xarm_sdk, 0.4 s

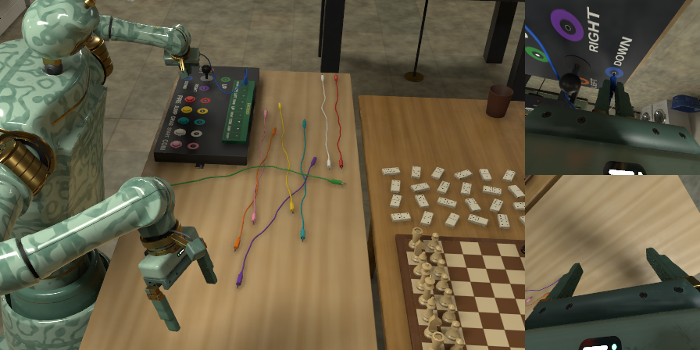R 484 -444 1002, 32 -13 -94, -39 -92 -1, 110. L 252 713 831, 0 59 -81, -100 -2 -1, 10. Base. Camera 664 -1176 1840, -6 79 -60, 100 9 1
right.set_servo_cartesian([484.3, -444.2, 1001.9, -179.6, -20.1, -23.0])
right.set_gripper_position(850)
left.set_servo_cartesian([252.4, 712.7, 831.2, -179.0, 36.2, -88.1])
left.set_gripper_position(79)
base.move(0.0, 0.0, 0.0)

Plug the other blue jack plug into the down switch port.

left.set_servo_cartesian([252.9, 712.7, 814.8, -179.1, 35.9, -88.1])
left.set_gripper_position(3)
base.move(0.1, -0.2, 0.0)
